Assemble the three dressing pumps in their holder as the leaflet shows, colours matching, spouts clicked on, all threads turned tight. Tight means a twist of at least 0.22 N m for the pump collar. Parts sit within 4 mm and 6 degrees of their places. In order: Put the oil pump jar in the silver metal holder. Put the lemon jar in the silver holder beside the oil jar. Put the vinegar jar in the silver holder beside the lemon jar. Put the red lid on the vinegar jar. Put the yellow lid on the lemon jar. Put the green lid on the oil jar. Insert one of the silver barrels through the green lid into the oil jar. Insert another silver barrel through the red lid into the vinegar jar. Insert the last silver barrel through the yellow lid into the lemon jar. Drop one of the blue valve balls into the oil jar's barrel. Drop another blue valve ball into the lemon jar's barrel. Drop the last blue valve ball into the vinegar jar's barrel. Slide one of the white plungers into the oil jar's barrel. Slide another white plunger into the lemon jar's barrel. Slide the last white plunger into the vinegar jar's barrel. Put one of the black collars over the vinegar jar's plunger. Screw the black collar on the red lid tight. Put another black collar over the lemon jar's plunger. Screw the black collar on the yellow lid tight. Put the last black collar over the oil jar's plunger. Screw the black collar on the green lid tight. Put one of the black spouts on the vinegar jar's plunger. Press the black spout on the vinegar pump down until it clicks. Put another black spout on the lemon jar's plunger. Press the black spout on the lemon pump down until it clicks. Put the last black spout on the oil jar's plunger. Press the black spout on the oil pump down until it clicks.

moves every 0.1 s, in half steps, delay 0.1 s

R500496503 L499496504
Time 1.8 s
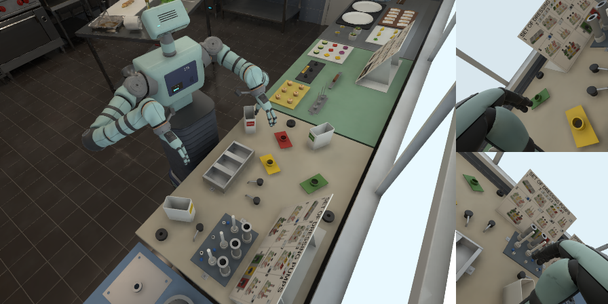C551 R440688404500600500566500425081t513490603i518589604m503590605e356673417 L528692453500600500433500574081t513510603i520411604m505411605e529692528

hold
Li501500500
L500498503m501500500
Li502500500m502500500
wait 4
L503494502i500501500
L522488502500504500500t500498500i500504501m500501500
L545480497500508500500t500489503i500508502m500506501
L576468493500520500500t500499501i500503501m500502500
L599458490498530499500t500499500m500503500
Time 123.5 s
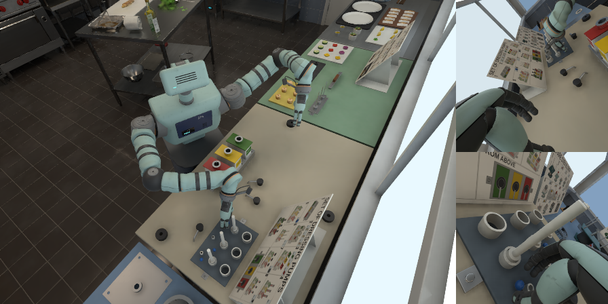C551 R484747359500600500465500406029t513518605i520560605m506560605e417693380 L562692450500600500514500599046t513490604i520432606m505432605e554670541

Rt500505499i499498500m500498499
Rt499502500i500499500m500499500
Rt500503500m500498500
Rt499500500i500498500
R497498501t500504500i500496500m500495500
Ri500495500
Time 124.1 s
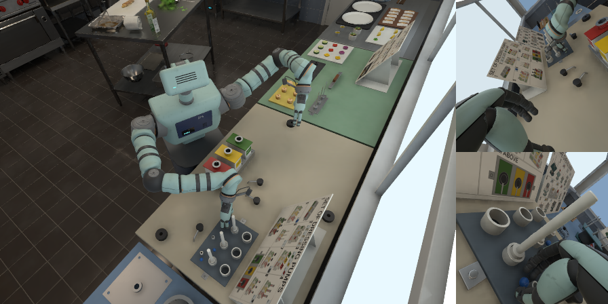C551 R483749360500600500465500406020t513524604i520556605m506556605e417694380 L562692450500600500514500599046t513490604i520432606m505432605e554670541

R497500501t500504500i500495500m500495500
Rt500504500i500495500m500495500
Rt500504500i500495500m500501500
Rt500501500i500495500m500501500
Rt500502499i500499499m500497499
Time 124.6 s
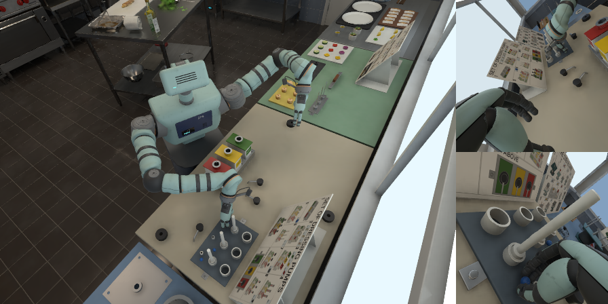C551 R484749359500600500465500406010t513528605i520549606m506551606e417694380 L562692450500600500514500599046t513490604i520432606m505432605e554670541

Rt501506498i499498498m499494498
Rt501510497i499497498m499493498
Rt501507498i499497499m499495498
R497494503t501507498i499496499
R497474503500498500500t501508498i499495499m500495498
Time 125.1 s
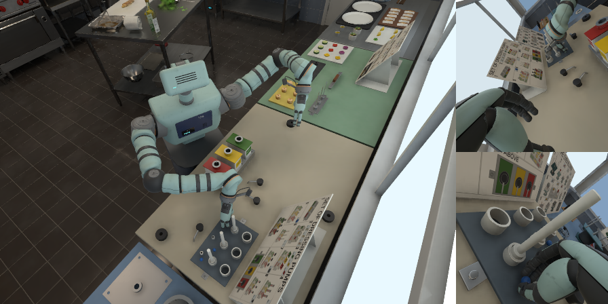C551 R484750359500600500465500406007t513530604i520549605m505550605e417694380 L562692450500600500514500599046t513490604i520432606m505432605e554670541

R496448505500492500500t501509497m500494497
R492420518500480500500i499495498
R486406533500468500500t500506498i499497499m500496499e468460493
R479406550500456500500t500507498i499496499
R475412568500446500500t501508497
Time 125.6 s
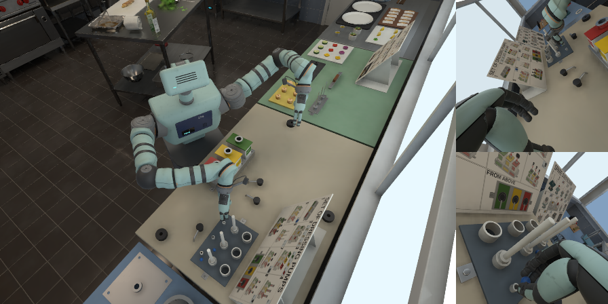C551 R482731365501600500484500401007t513529604i520549605m505550605e409684378 L562692450500600500514500599046t513490604i520432606m505432605e554670541

R473424584501440503500t501509497i499495498m500495498
R473434593501434503500e455488494
R475444598502428501500e462508492
R478454602502424501500e473518493
R485464600502420501500e488532493
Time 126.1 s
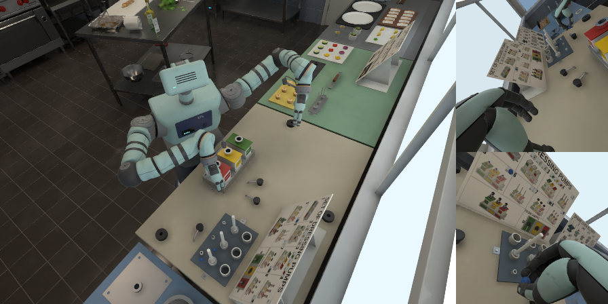C551 R476713389500600499545499411007t513530604i519548605m506550605e398681377 L562692450500600500514500599046t513490604i520432606m505432605e554670541

R495472598502418501500e505542493
R503482595502418501500e521552496
R511488592502418501500e539556501
R523490595502418501500e560562506
R535494597502418501500e580564517
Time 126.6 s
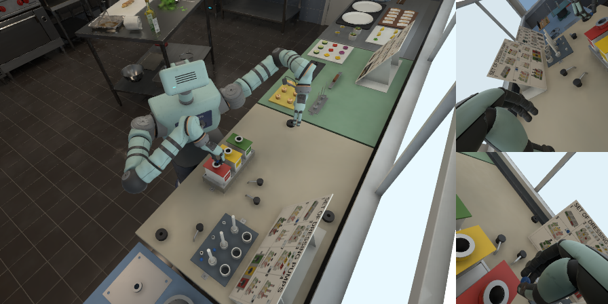C551 R476708413500600499592500461007t513530604i519548605m506550605e402690376 L562692450500600500514500599046t513490604i520432606m505432605e554670541

R544498599503424499500e592558529
R553500599503432499500e598550540
R558506594503442499500e596544550
R557510585501456498500e586538554
R547520568501476498500e562526544
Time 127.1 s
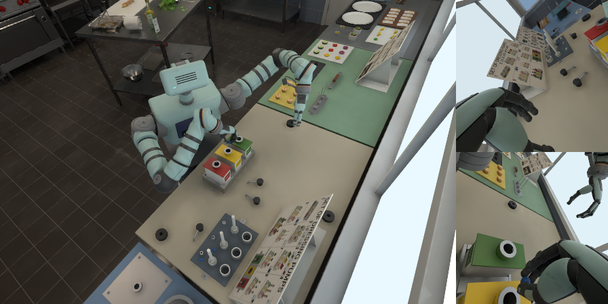C551 R489708439500600500596501527007t513530604i519548605m506550605e427703385 L562692450500600500514500599046t513490604i520432606m505432605e554670541

R535530550e535510526
R520532530501498498500e514510513
R507526514e503510503
R502514505t500507498i500497499e498508499
Rt500506498m499496498
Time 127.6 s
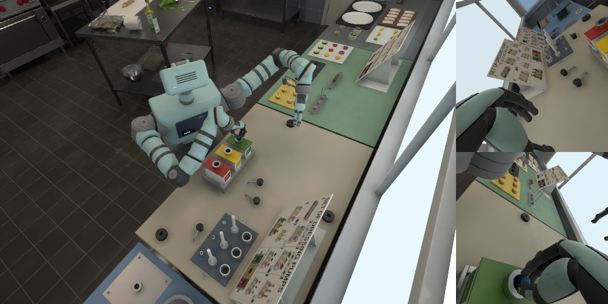C551 R498716451500600499593500538007t513530604i520548605m506550605e436706391 L562692450500600500514500599046t513490604i520432606m505432605e554670541

hold
R497498503
Rt500505499i499498500m500498499
R497498501t500502500i500499500m500499500
R499500502t500499500i500501500m500501500
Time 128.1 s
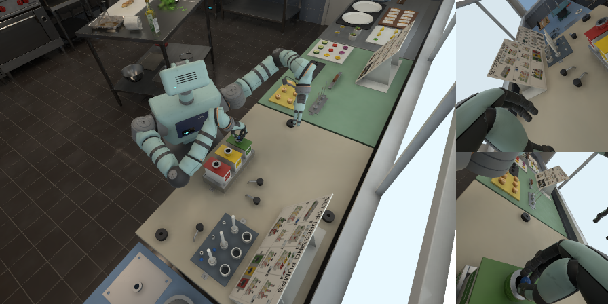C551 R499717451500600500593500538007t513529604i520549605m505549605e436706391 L562692450500600500514500599046t513490604i520432606m505432605e554670541

R499498502t500499500m500501500
R497494501t500498500i500502500m500502500
R497492501t500498500i500503500m500503500
Rt500495500i500506500m500506500
hold
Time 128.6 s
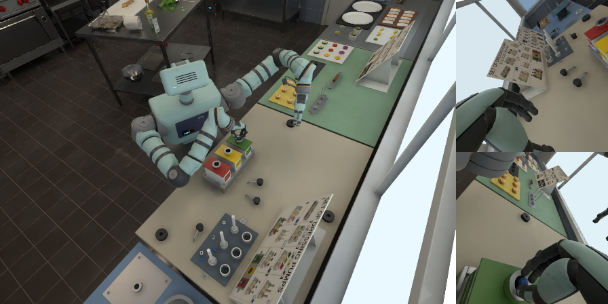C551 R499716451500600500593500538013t512526604i520552605m505553605e436705391 L562692450500600500514500599046t513490604i520432606m505432605e554670541

Ri500504500
hold
hold
hold
hold
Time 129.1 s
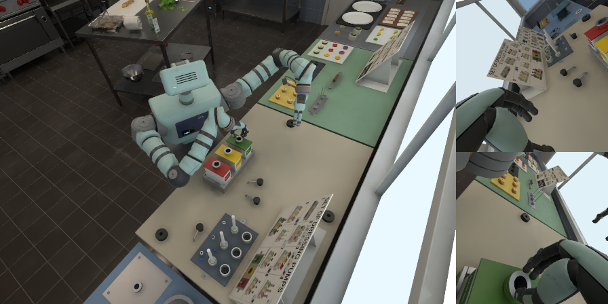C551 R499716451500600500593500538022t512523604i520556605m505557605e436705391 L562692450500600500514500599046t513490604i520432606m505432605e554670541

hold
R491476496t500497500i500503500m500502500
R480458485m500503500
R459460459500508500500t500497500
R437470429500518500500e428482454
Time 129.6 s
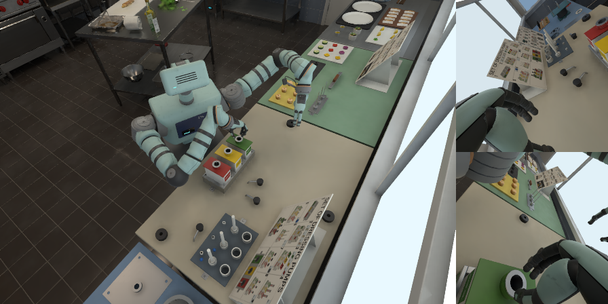C551 R496711448500600500593500537026t512520604i520559605m505559605e431700387 L562692450500600500514500599046t513490604i520432606m505432605e554670541

R428480408500530500500e406490449
R428490400500538500500e394492453
R432494395501540503500e390494462
R438496391501542503500e392496473
R447498386499544502500e399500483
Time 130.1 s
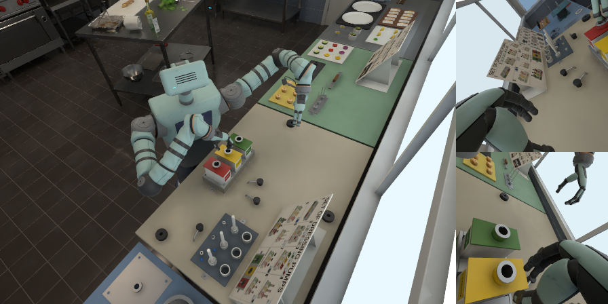C551 R478708422501600501600499506028t512519604i520559605m505560606e402698376 L562692450500600500514500599046t513490604i520432606m505432605e554670541

R453498382499544502500e410502492
R460498381499544502500e423502497
R465498378497544501500e438504502
R472496377497544501500
R477498375499544502500
